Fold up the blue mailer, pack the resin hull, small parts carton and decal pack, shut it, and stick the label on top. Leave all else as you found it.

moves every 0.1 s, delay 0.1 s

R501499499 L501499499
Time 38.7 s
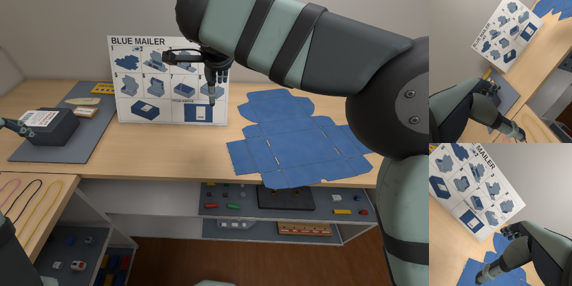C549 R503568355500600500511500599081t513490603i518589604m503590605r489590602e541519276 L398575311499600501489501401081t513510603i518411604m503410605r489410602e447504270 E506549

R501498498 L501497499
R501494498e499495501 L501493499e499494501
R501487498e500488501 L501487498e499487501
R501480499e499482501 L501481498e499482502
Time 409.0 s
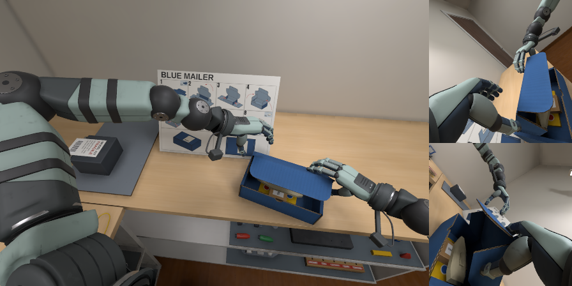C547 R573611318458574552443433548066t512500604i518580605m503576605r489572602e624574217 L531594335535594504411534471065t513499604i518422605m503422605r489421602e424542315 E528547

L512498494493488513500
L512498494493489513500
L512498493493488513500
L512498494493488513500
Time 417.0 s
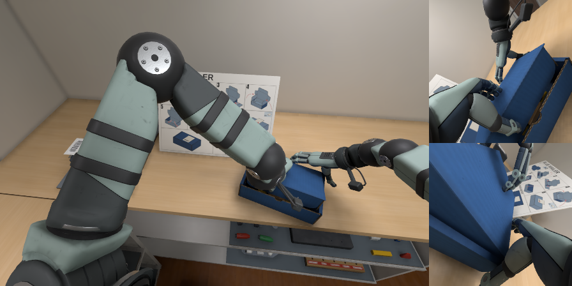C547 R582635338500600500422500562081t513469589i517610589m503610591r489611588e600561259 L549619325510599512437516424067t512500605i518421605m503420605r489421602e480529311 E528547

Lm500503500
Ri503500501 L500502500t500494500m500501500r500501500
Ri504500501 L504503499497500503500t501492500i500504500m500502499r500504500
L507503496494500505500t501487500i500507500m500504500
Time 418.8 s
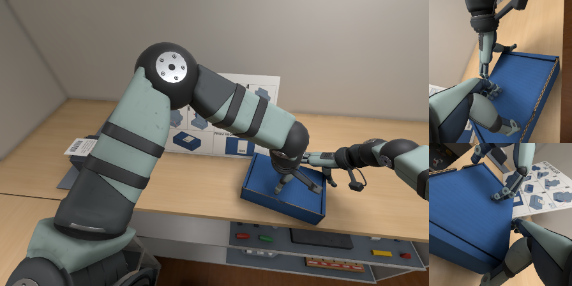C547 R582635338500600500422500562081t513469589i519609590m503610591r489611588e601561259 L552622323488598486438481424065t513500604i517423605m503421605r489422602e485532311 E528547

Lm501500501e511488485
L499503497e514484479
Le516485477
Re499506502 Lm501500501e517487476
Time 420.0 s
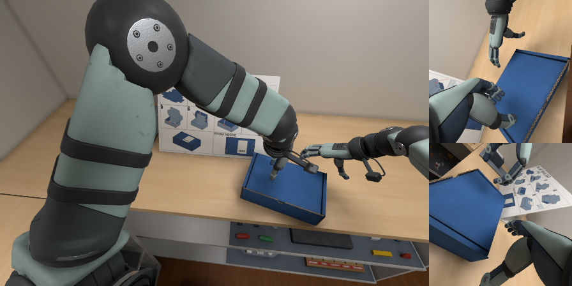C547 R588624338499600501420499560081t513469589i518603596m503603597r489603594e600557258 L544610327490598481445479419039t513486605i518435606m503435606r489435602e481514295 E528547

R506477479506498510500i500494504m500494504r500494504 L453482523497484500500t500499500i500503500m500505500r500503500
R504482475508498512500i500495503m500494503r500494504 L452486522497484499500t500497500m500501500
R502484472510498514500i500494503m500494503r500493503 L450489520497483499500t501482497i499511498m500504499
R501485472510498514500i500494503m500494503r500493503 L449493517497483499500t500499500i500501500m500501500
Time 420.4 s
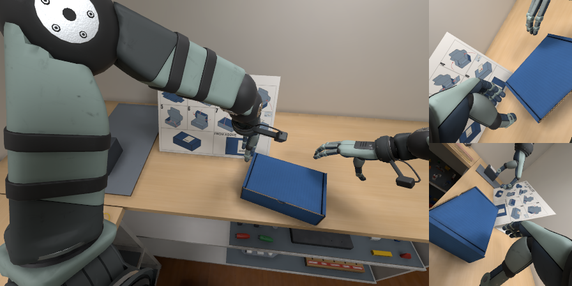C547 R591613330487599509420484558081t513469589i518596601m503596602r489596599e610554245 L524602337496597475465476410035t513485604i518438606m503437605r489438602e466510295 E528547

R501485472510498515500i500495503m500495502r500494502 L447495516497482499500t500502500
R501486472510497515500i500496502m500495501r500495501 L445497515497482500500
R501487472510497514500i500496502m500495501r500495500 L445499515497481500500
R500491481506498509500i500496501r500495500 L446500515497481499500
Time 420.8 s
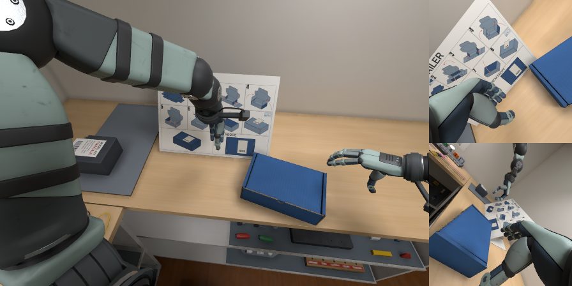C547 R591607319466591523424459551081t513469589i518590604m503589605r489589602e620561229 L502600345505596471489472405030t513481604i518439605m503438605r489438602e451509295 E528547

R500496492502499504500i500497501m500494500r500495500 L445499515497482499500e470507501
Ri500496500r500495500 L444499515497482499500
Ri500494500m500495500r500495500 L444500514497481499500
Rm500495500r500495500 L445499512497482500500
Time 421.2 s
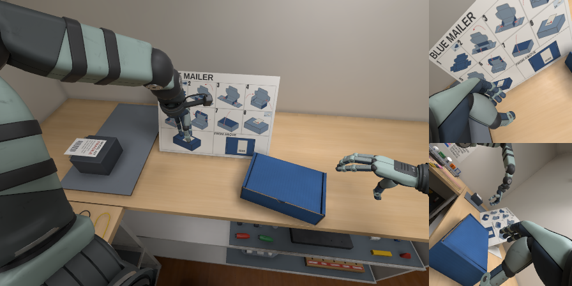C547 R591605315458587527427450547081t513469589i518585605m503583605r489582602e622564223 L480599352515594469514467407031t513482604i518439605m503438605r489438602e438511294 E528547

Ri500495500m500495500r500495500 L445499510497482500500
Ri500494500m500495500r500495500 L444499508497482499500
R499499499i500494500m500495500r500495500 L444500507497483499500e487503496
Ri500495500m500495500r500495500 L444500506497483500500e502496495
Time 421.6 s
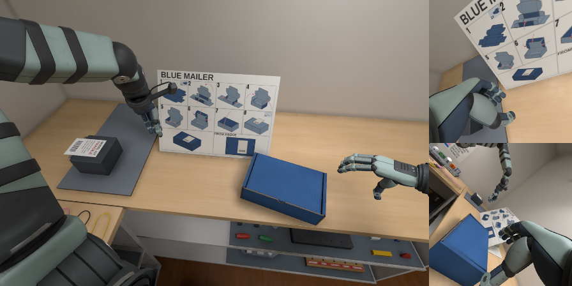C547 R591605315458587527427450547081t513469589i517578605m503577605r489576602e622563223 L456599357525592470538463415031t513482604i518439605m503438605r489438602e428514292 E528547

Ri500494500m500495500r500495500 L444500505497483500500e507495497
Ri500495500m500495500r500495500 L444499503498483500500e502500500
Ri500495500m500495500r500495500 L444499503498483499500e496504504
Ri500495500m500495500r500495500 L444500503497483499500
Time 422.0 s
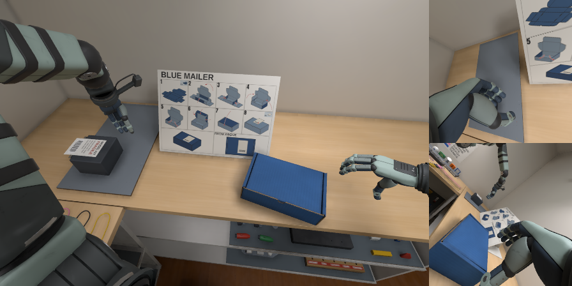C547 R591605315458587527427450547081t513469589i517570605m503571605r490570602e622563223 L433599359533591474557459429031t513482604i518439605m503438605r489438602e428513290 E528547

Ri500495500m500495500r500495500 L444501504497484500500
Ri500495500m500495500r500495500 L444501504497483500500
Ri500495500m500495500r500495500 L444499504498483499500
Ri500495500m500495500r500495500 L444500503498483499500
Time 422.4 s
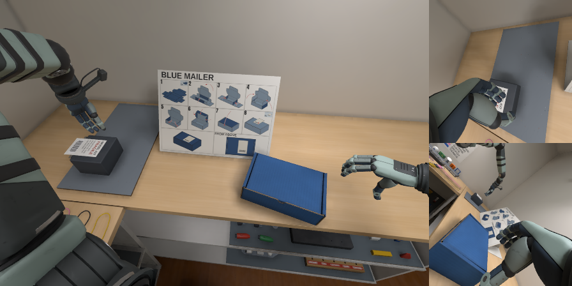C547 R591605315458587527427450547081t513469589i517565605m503565605r490564602e622563223 L410599362540589479572455447031t513482604i518439605m503438605r489438602e424517293 E528547

Ri500495500m500495500r500495500 L446502502497483500500
Ri500495500m500495500r500495500 L449507502497483500500
Ri500495500m500495500r500495500 L454513501497483499500
Ri500495500m500495500r500495500 L460520500497483499500
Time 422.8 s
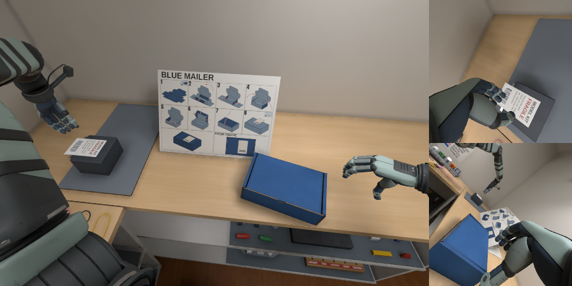C547 R591605315458587527427450547077t513469589i517559605m503559605r490558602e622563223 L387601364546588486582452468031t513482604i518439605m503438605r489438602e419527301 E528547

Ri500495500m500495500r500495500 L463524499497483500500
Ri500495500m500495500r500495500 L476517498499488500500
Ri500495500m500495500r500495500 L491506498
Ri500495500m500495500r500495500
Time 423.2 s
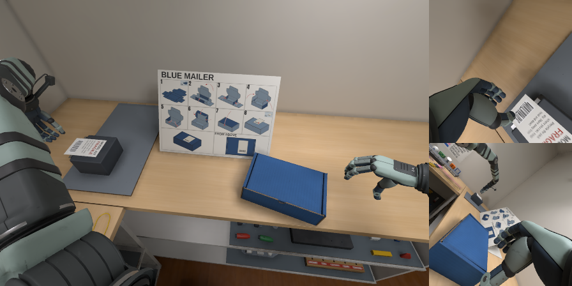C547 R591605315458587527427450547071t513469589i517552605m503553605r490552602e623563222 L372610364550586493586450489031t513482604i518439605m503438605r489438602e415541307 E528547

Ri500495500m500495500r500495500
Ri500495500m500495500r500495500
Ri500495500m500495500r500495500
Ri500496500 L501500499
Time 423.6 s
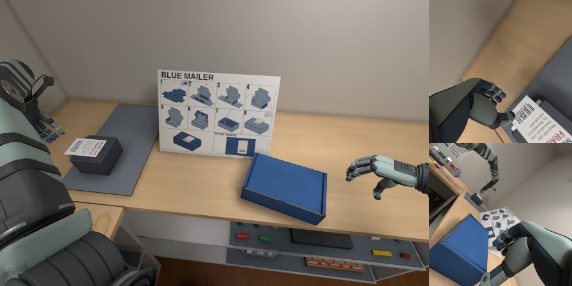C547 R591605315458587527427450547065t513469589i517547606m503547605r490546602e622563223 L372609364550587494586450489031t513482604i518439605m503438605r489438602e414541307 E528547

Rt500508506i500494498m500497499 L503499499
Rt500500501i500499500m500499500
Rt500502503i500499500m500498500
Rt500501501
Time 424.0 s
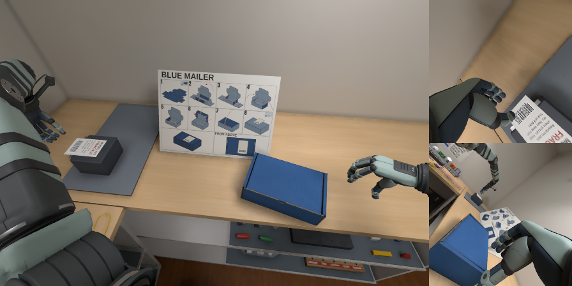C547 R591605315458587527427450547057t513472592i517541605m503543605r490542602e622563223 L373610364550587494586450489031t513482604i518439605m503438605r489438602e414540307 E528547

hold
L500500498
hold
Rt500499500
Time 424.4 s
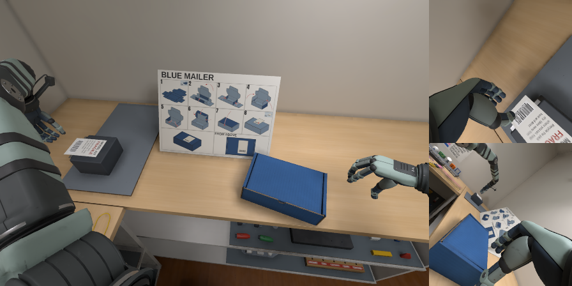C547 R591605315458587527427450547056t513473593i517542605m503542605r490542602e622563223 L373610364550587494586450489031t513482604i518439605m503438605r489438602e414540307 E528547

Rt500504502i499493497m500497498
Rt500514507i499486493m501493496
Rt500498499i501501501m500501501
Rt500496498i501507503m500503502
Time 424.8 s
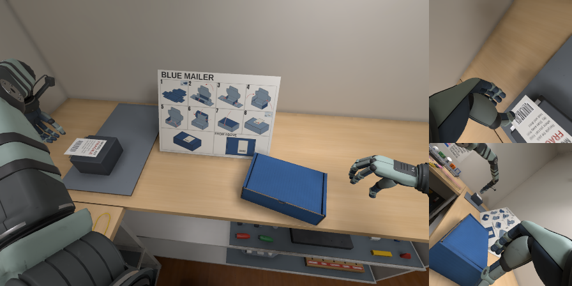C547 R591605315458587527427450547042t513480597i516532601m504537603r490542602e622563223 L373610364550587494586450489031t513482604i518439605m503438605r489438602e414540307 E528547

Rm499504502
hold
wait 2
Rt500503501i499494498m500498499
Rt500513506i499487494m501494497
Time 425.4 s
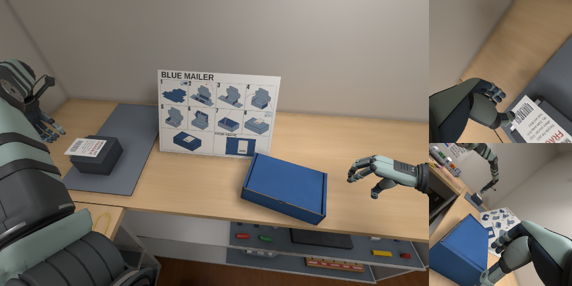C547 R591605315458587527427450547056t513473593i518542605m503541605r490542602e622563223 L373610364550587494586450489031t513482604i518439605m503438605r489438602e414540307 E528547

Rt500523510i498482490m501491495
Ri499487492
Rt501517505i499494496
Rt500492498i502517509m499508505
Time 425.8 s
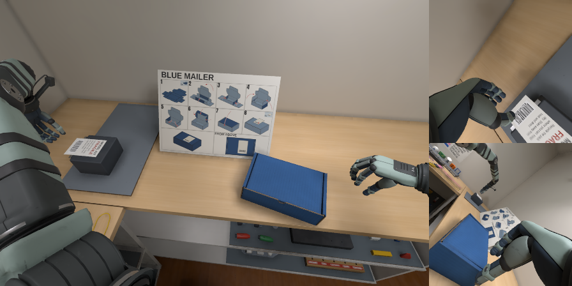C547 R591605315458587527427450547024t513493604i516525597m504533601r490542602e622563223 L373610364550587494586450489031t513482604i518439605m503438605r489438602e414540307 E528547

Rt500495500m499509505
Rt499499500
Rt500508501
Rt500508501
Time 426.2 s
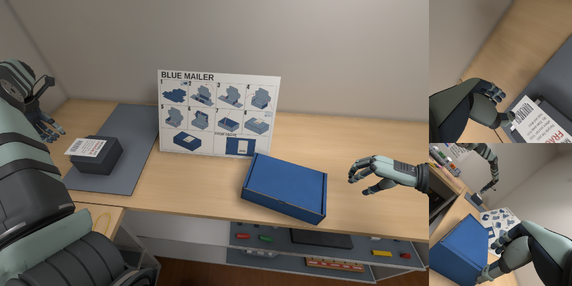C547 R591605315458587527427450547037t513491604i518540605m503541605r490542602e622563223 L373610364550587494586450489031t513482604i518439605m503438605r489438602e414540307 E528547

Rt500505500
Rt500504500
Rt500504500
Rt500505500
Rt500506500
Rt499508500
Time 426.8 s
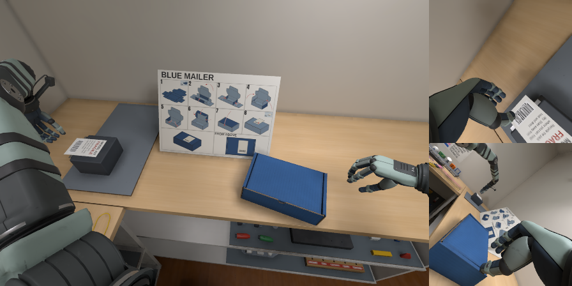C547 R591605315458587527427450547027t513502605i518542605m503541605r490542602e622563223 L373610364550587494586450489031t513482604i518439605m503438605r489438602e414540307 E528547

Rt499509500
Rt500511500
Rt500511500
Rt500512500
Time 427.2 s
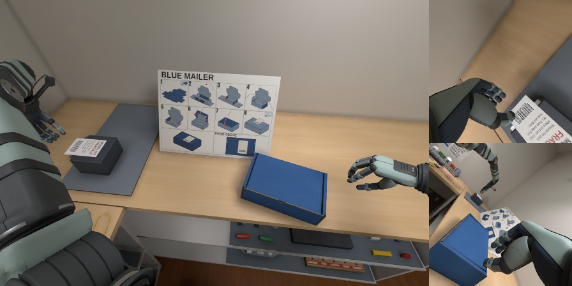C547 R591605315458587527427450547017t512512605i518542605m503541605r490542602e622563223 L373610364550587494586450489031t513482604i518439605m503438605r489438602e414540307 E528547

Rt500510500
Rt500509500
Rt500508500 L502502498
Rt500507500 L507510495
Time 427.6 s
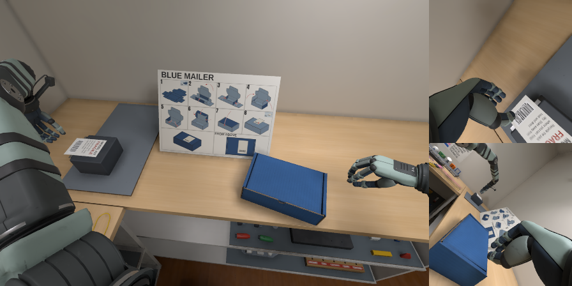C547 R591605315458587527427450547004t513525605i518542605m503541605r490542602e622563223 L373610364550587494586450489031t513482604i518439605m503438605r489438602e414540307 E528547

Rt500507500 L510517494
Rt500507500 L511518495
Rt500506500i500499500 L510517496
Rt501514494i499492497m501496498 L510515497
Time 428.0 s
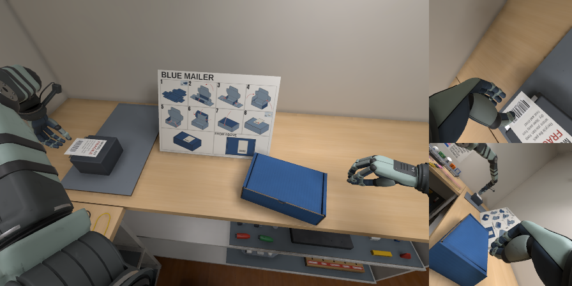C547 R591605315458587527427450547000t513532605i518542606m503541605r490542602e622563223 L376616363550587494586450489031t513482604i518439605m503438605r489438602e413540306 E528547

Rt501514494 L508512497
Rt501510496i499493498m500497499
Rt502511496i499493497m500497499
Rt501504499i499497499m500499500 L501499499
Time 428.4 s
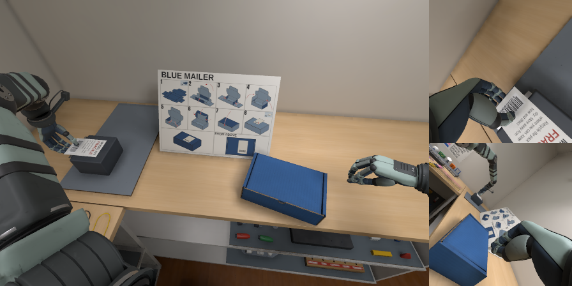C547 R591605315458587527427450547000t512536604i518541605m504541605r490542602e622563223 L379621362550587494586450489031t513482604i518439605m503438605r489438602e413540305 E528547

Rt501501499i499500500m500501500
Rt501501499i500501500
Rt501502499
Rt501504498i500499499m500499499
Lt500498501i500503500m500503500r500503500
Rm500499500 Lt500496501i500506500m500505500r500505500
